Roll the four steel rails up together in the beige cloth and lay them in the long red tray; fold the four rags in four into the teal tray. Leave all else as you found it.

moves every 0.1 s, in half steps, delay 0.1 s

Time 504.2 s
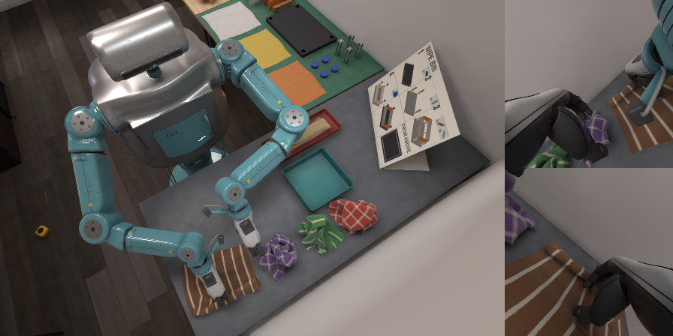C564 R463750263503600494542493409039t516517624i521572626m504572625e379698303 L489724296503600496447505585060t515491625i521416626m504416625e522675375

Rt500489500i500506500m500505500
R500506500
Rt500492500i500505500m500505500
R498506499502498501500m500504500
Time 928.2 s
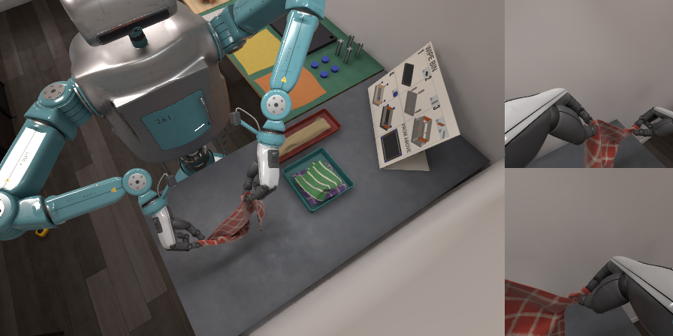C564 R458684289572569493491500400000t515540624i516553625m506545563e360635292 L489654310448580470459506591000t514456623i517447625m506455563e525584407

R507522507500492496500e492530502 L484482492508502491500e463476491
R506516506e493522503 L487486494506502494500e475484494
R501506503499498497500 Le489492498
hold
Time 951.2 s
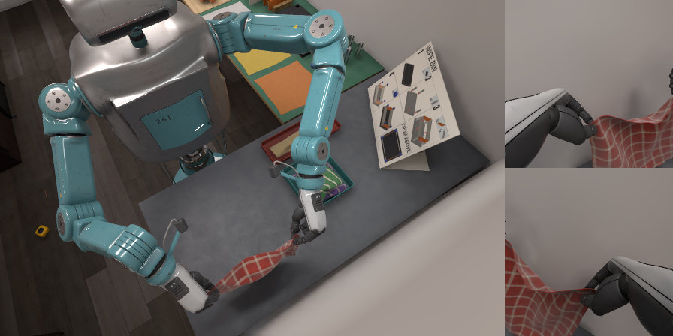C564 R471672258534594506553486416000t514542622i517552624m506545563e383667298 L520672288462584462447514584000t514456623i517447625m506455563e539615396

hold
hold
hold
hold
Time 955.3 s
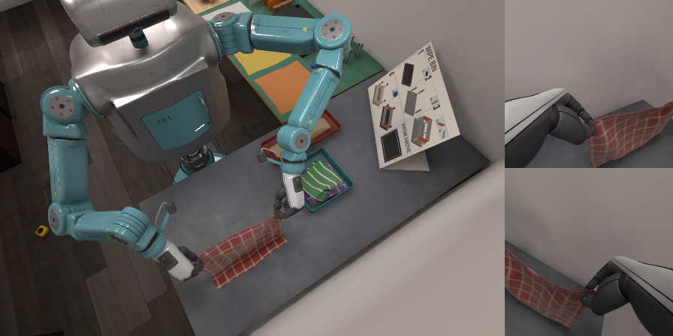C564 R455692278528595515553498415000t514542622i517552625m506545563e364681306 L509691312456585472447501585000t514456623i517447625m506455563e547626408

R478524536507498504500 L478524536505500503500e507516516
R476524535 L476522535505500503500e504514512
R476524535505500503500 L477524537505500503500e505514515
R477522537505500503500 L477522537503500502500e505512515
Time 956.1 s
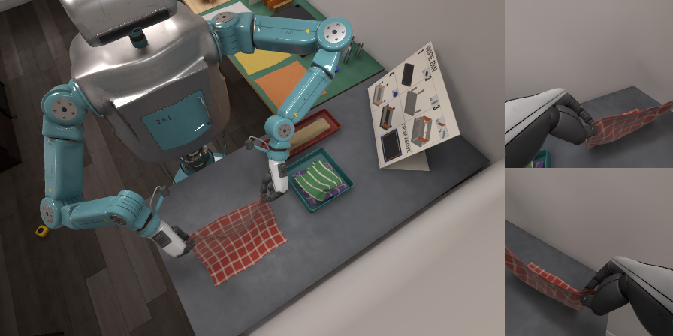C564 R446701293524595521553506416000t514542622i517552625m506545563e355685312 L499701327452585476447493584000t514456623i517447625m506455563e549632414

R477520537 L477520537503500502500
R477520537503500502500 L475520536505500503500
R477520537505500503500 L475520536
R477520537505500503500 L477520537503502502500e501510510
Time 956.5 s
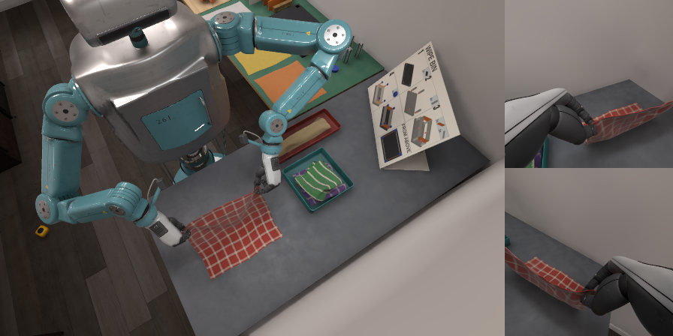C564 R440705301522595524553509416000t514542622i517552625m506545563e349687315 L494705335451584479447490584000t514456623i517447625m506455563e550637417

R477520537505500503500 L477518537505502503500
R477520537 L477518537505500503500
R478518536503498502500 L478520536
R486510522 L486512522502500501500
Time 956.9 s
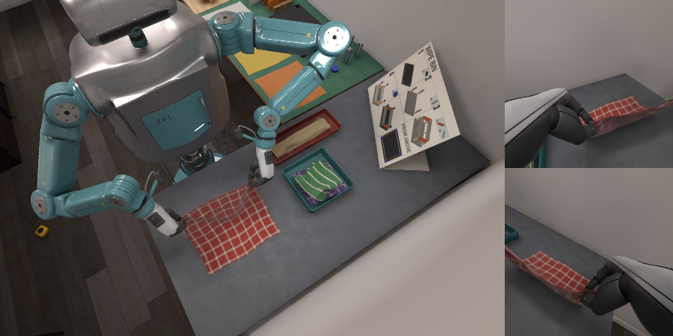C564 R435710310521594527553512416000t514542622i517552625m506545563e342688321 L488709344449584481447487584000t514456623i517447625m506455563e550641421

R496504507501500503500
hold
L500500500
hold
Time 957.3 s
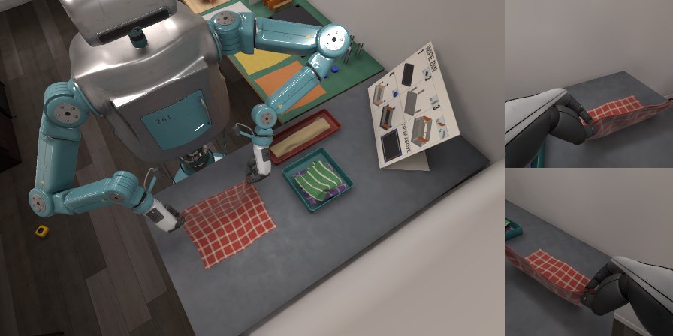C564 R433711312519594527553513416000t514542622i517552625m506545563e342688321 L487710346449584482447486584000t514456623i517447625m506455563e550641421

hold
hold
hold
hold
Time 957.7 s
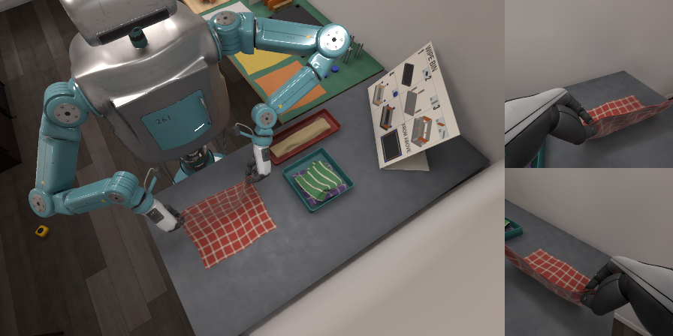C564 R433711312519594527553514416000t514542622i517552625m506545563e342688321 L487710346449584482447486584000t514456623i517447625m506455563e550641421

hold
R497514501502500501500 L501514498503500499500
R497528501503500502500 L503528495506500499500
R497534501505500503500 L507534493506500499500
R501532498 L508532491506500499500
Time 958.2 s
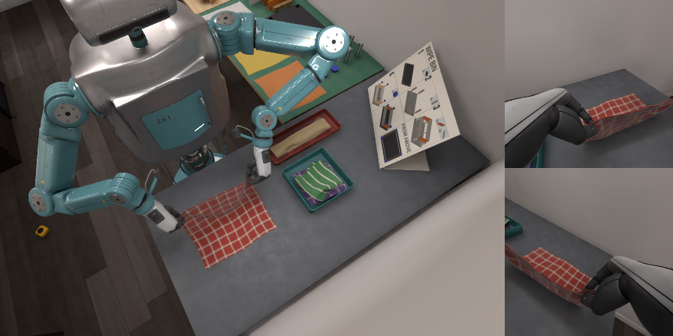C564 R433715312518594529553516417000t514542622i517552625m506545563e341688322 L488714345449585484447484583000t514456623i517447625m506455563e549643419

R504530493503500502500 L509530489506500501500
R507528488505500503500 L510528485506500501500e497500479
R511528483505500503500 L512526481506500501500e496498476
R513526480505500503500 L514524478505500503500e495500478
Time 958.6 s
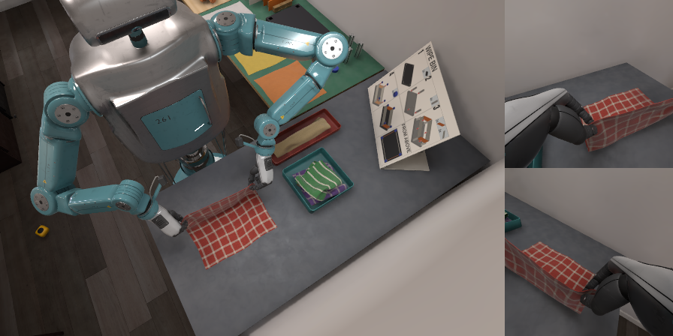C564 R434720311517593532553519417000t514542622i517552625m506545563e342689323 L489720343449585487447481583000t514456623i517447625m506455563e549644416

R513524480505500503500 L515524479505500503500e496502481
R513524480505502503500 L515524479503500502500e494504480
R513524480505500503500 L514524478503500502500e495502478
R514524478503500502500 L514524478505500503500
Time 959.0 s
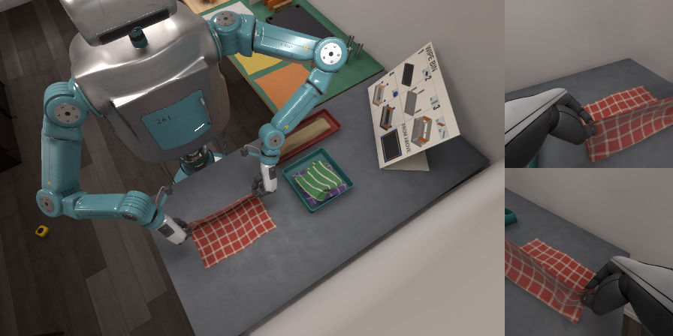C564 R437727306514592536552524418000t514542622i517552625m506545563e347691322 L493726338447584491448476582000t514456623i517447625m506455563e547644410

R514524478503500502500 L514524478505500503500
R513524480505500503500 L514524478505500503500
R514524478505500503500 L513526480505500503500
R514524478505500503500 L515524479505500503500
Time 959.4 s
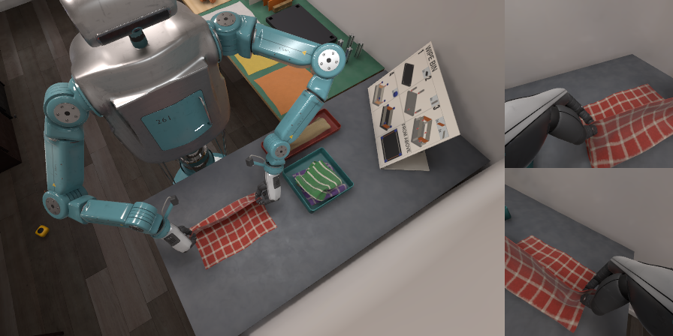C564 R439731303512591539552527419000t514542622i517552625m506545563e350692321 L495731334445583494449472581000t514456623i517447625m506455563e546645406

R514524478505500503500 L515524479505500503500
R514524478505500503500 L514524478505500503500
R514526478505500503500 L513526480505500503500e487512475
R514524478505502503500 L513526480505500503500e488516481
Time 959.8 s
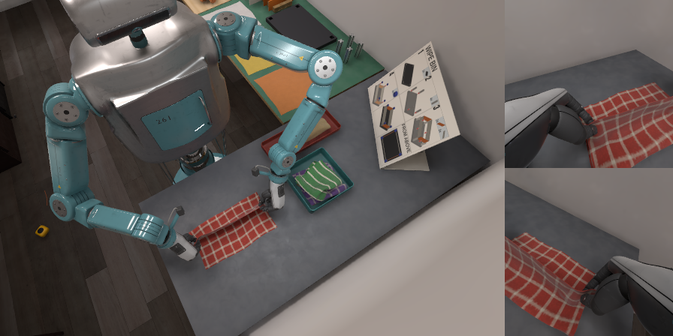C564 R442736298510590543551532420000t514542622i517552625m506545563e355693319 L498736330443582497450468580000t514456623i517447625m506455563e544645400

R515524479505502503500 L514524478505500503500e488516481
R514524478504500505500 L515524479506498501500e488514478
R514522478502500504500 L514524478505500503500e487514480
R514522478503500502500 L517522477505500503500e486518482
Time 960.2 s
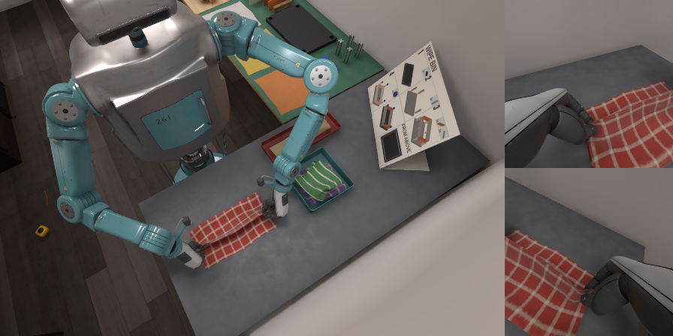C564 R446742293507588547550537422000t514542622i517552625m506545563e363693318 L501742325441580501450463578000t514456623i517447625m506455563e540649394

R514522478505500503500 L516520475503500502500e487524487
R514520478 L514520478503500502500e487530490
R510512485502500501500 L508514486e493520496
hold
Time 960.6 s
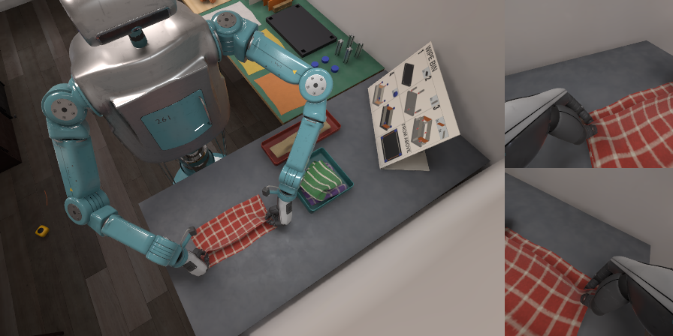C564 R448746289506587549549540423000t514542622i517552625m506545563e368692317 L504746320439579503452460578000t514456623i517447625m506455563e538653392

hold
hold
hold
hold
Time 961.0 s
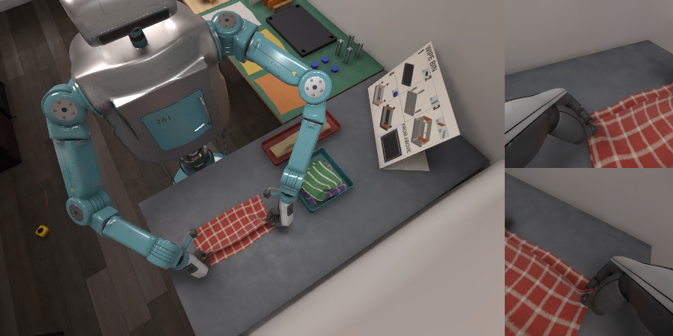C564 R449747288506587549549540423000t514542622i517552625m506545563e368692316 L504747320439579503451460578000t514456623i517447625m506455563e538654392

R505502492501500503500 L507502493504500498500
R511506483501498506500 L510504487508502495500
R508504486 L506504490
hold
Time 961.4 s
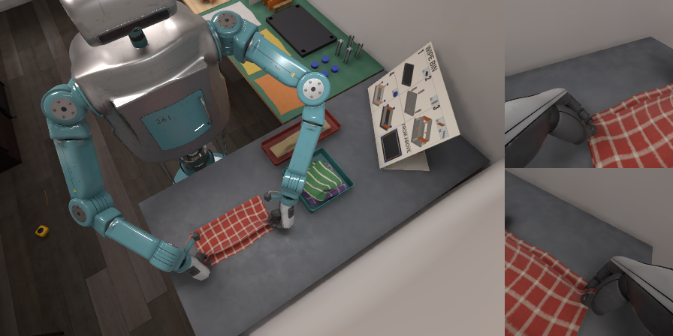C564 R450748285503587550549542424000t514542622i517552625m506545563e372691315 L506747318441580506451458577000t514456623i517447625m506455563e537654390

L500500500
R500500500
Rt504518492i504478489
R501500498497500498500t503513496i502484493m500500502 L501500498498502496500t503486494i503516492m500500502
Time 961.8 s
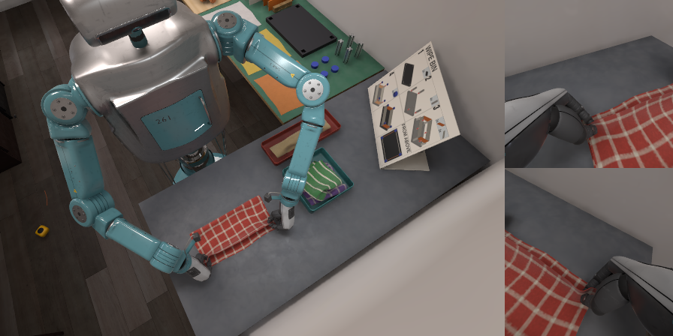C564 R450748285503587550549542423000t514542622i517552625m506545563e372691315 L506747318441580506451458577000t514456623i517447625m506455563e537654390

R504498498492500497500t502501500i500497498m500499504 L502500497495502492500t501499499i500505498m500500504
R502498497489500495500t501491502i498507500m500499509 L501498494494502491500t500510501i498494500m500500508e501500503
R503500495489500495500t501492502i493507501m500500508 L501498494492502490500t498509502i494495501m500500506
R503500495487500494500t503487503i495512501m500500506 L505500496489500491500t501514502i495489501m500500506
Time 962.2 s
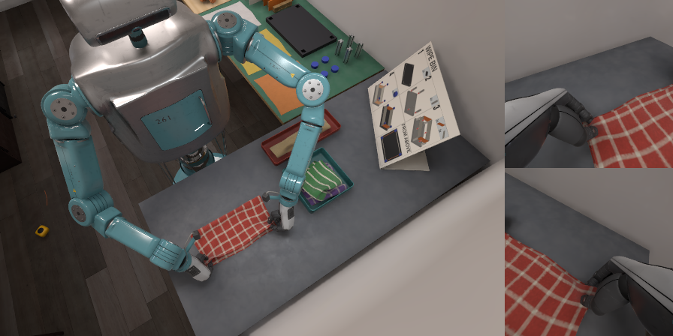C564 R450747285506589545550536421000t514539623i518555625m506544569e371692316 L506747317445583504450463579000t515461623i518444625m506456569e536654390

R504500493486500492500t501494501i498506500m500499503 L506500494486500492500t500507501i498495501m500501504
R504500493485500490500t500493500i499507500m500500502 L504500493485500490500t501507500i499493500
R504498493483500489500t500499500i500501500 L504500493483500489500t500500499i500500499
R505498492481500488500t500495500i500505500m500500501 L505500492483500489500t500505500i500495500m500500501
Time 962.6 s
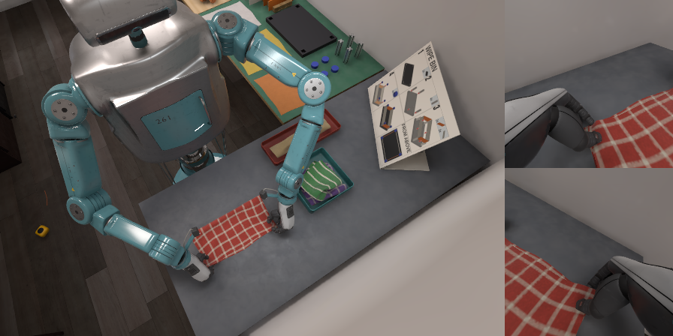C564 R452747283511593535552524418009t515530624i515564625m506544574e368693317 L507747315451587495448475582010t515471624i515436626m506456574e538656392

R506498490481500488500t500498500i500502500 L507498488481500488500t500501500i500498500
R508498486480500487500t500494500i500506500e484504507 L507498485480500487500t500506500i500493500
R508498486481500488500 L510498487480500487500t500504500
R505498492488500493500t500497500 L507498493486500492500
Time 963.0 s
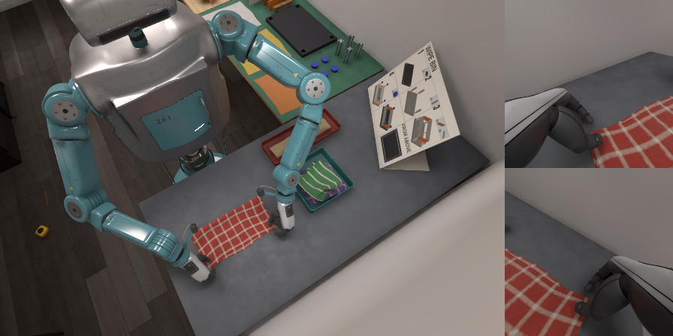C564 R454747279520596519553506416017t515524625i515569625m506544574e364695320 L509747312460590482447494585017t515475624i515431625m506456574e538665400

hold
hold
hold
hold
R500488496498496499500 L498486492503506492500t500501500
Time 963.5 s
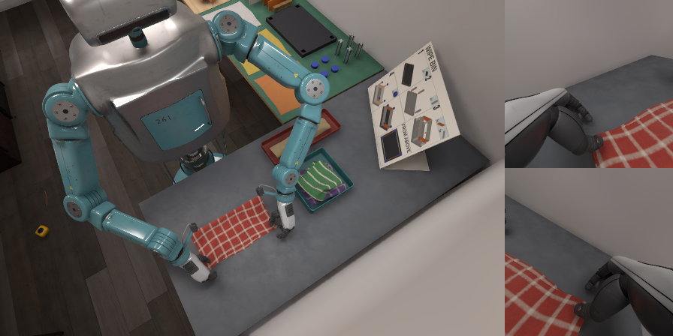C564 R454747279521596518553504415018t515524625i515570625m506544574e363695320 L510747311461590479447496585019t515476624i515429625m506456574e538666401

R502476489497494498500 L498472485505512484500
R501470484494494499500 L497466479506514480500
R501472487496494500500 L497470482504514482500i500499500e497460467
R503480492497496501500 L499482490
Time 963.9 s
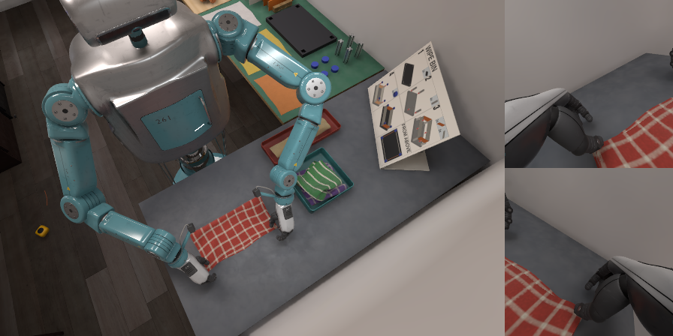C564 R454741276522596515557500418018t515524625i515570625m506544574e362693318 L510741308471595486455500589019t515477624i515429625m506456574e538659395

L499494497502502497500
L500500500
hold
R497498501 L498498499500502500500t501504500i500497500
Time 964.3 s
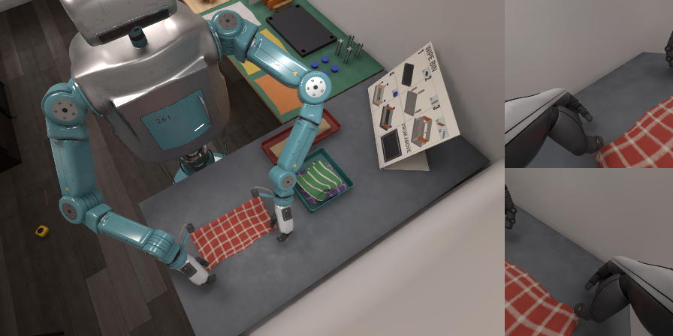C564 R454740276521597515557500418018t515524625i515570625m506544574e363692317 L510740308473595487456500590020t515477624i515429625m506456574e538657394

R494490499501496498500 L493490500500508496500
R489480495501494498500 L486482500503514492500t500503500
R486472496501494498500 L481478500503516492500t500505500i500496500
R483472497501494498500 L478480501504518493500t500503500i500497500
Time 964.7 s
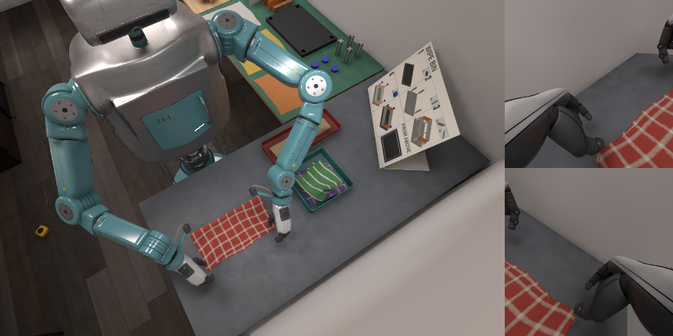C564 R452737275522596516560500420018t515524625i515570625m506544574e360691316 L507737308476596490463501593026t515481624i515425625m506456574e538654392

R479470496502492497500 L478482501503522492500t500507500i500494500
R473466497501490494500 L477484500503524492500t500502500i500498500
R465464499503486492500 L473488502503526492500t500507500i500493500
R460462501504484490500 L472490504501528491500t500502500i500498500
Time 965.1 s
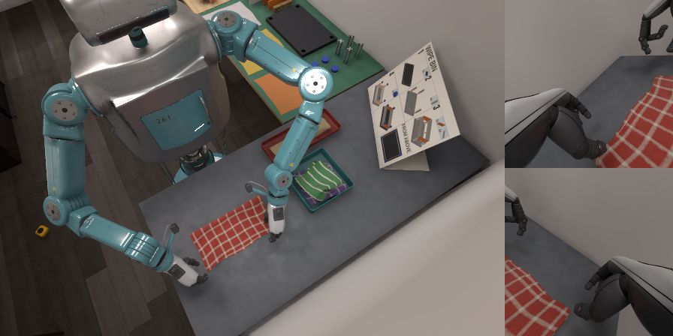C564 R448731275524595518565498424018t515524625i515570625m506544574e355688315 L503734308479598495478500597032t515486624i515421625m506456574e537650390

R458460500504484490500 L472492504500530493500t500507500i500493500e490468478
R457460501504482490500 L470492503501532494500t500502500i500499500e486464473
R457462501505482489500 L470492503501532494500t500507500i500493500e485468474
R458460500505484489500 L472492504500530493500t500502500i500498500
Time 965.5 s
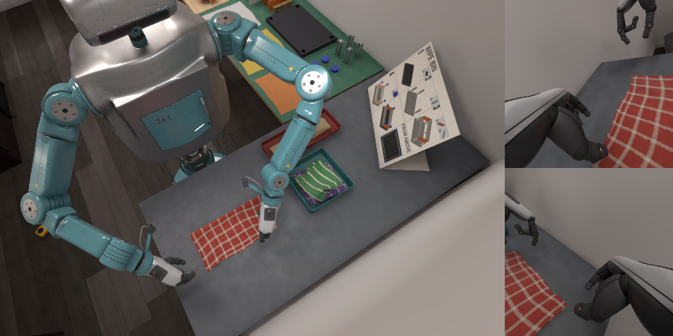C564 R439722275528593523574495433018t515524625i515570625m506544574e344681313 L497732309484599499500501600040t515491624i515416625m506456574e535643385

R458460500504484490500 L471492505500530493500t500507500i500493500
R460462501504484490500 L472492504501528494500t500507500i500493500e483474478
R474478500 L483494501502518497500e490486486
R491492499501496498500 L494498501501506498500t500504500e496494495
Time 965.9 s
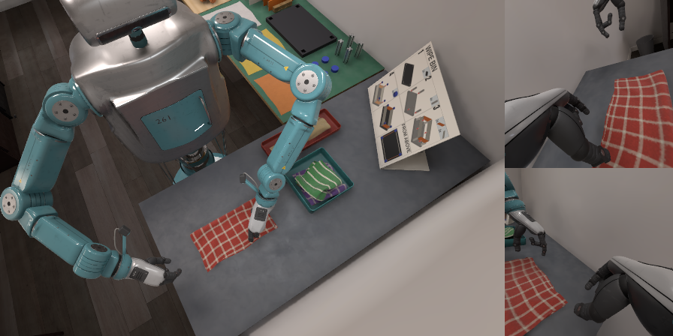C564 R430714276532590529580491441018t515524625i515570625m506544574e335674314 L491730310489599502521500598051t515498624i515408626m506456574e532638381

hold
hold
hold
Lt500501500i501498500m500500504
Lt500505500i502494500m499499520
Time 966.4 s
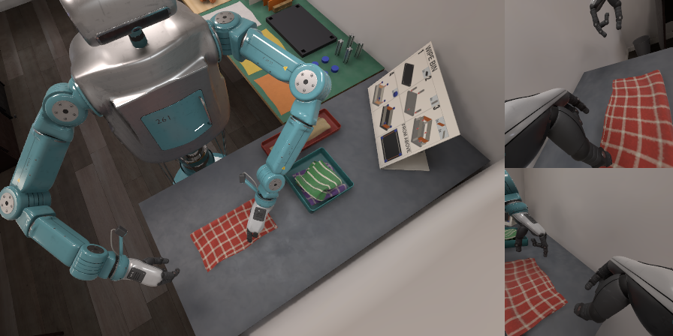C564 R430713276531590529581491442018t515524625i515570625m506544574e334674314 L491730310490599503522500598055t515501624i515406625m506456575e532637380

Lt500508499i504491499m498478541
Lt500509499i505491499m498445545
Lt500507499i504494499m499446530
Lm500459510
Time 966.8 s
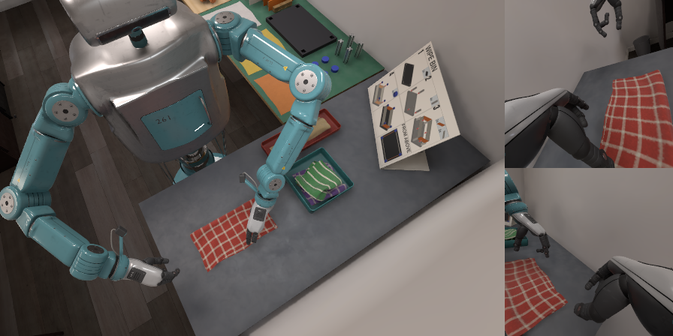C564 R430713276531590529581491442018t515524625i515570625m506544574e334674314 L491730310490599503522500598092t515511623i521395624m504413625e532637380

Lm500481500
hold
hold
hold
